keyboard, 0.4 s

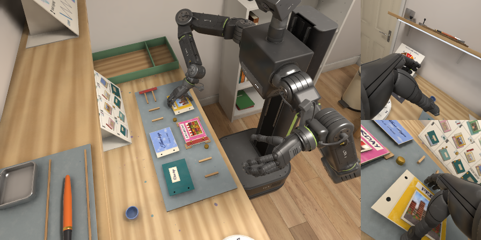R -65 926 894, -2 100 0, -94 -2 -35, 81, tips 13 -22 96, 18 101 97, 3 102 98, -11 102 95, -24 98 78. L 142 536 337, -85 41 33, 39 8 92, 81, tips 13 10 103, 18 -89 104, 3 -90 105, -11 -90 102, -24 -88 86. Base. Camera 946, -6 76 64, 100 7 0

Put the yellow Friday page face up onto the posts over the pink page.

R> f1 thumb 0 2 1 index 0 -2 1 middle 0 -3 2 ring 0 -3 2 little 0 -4 3
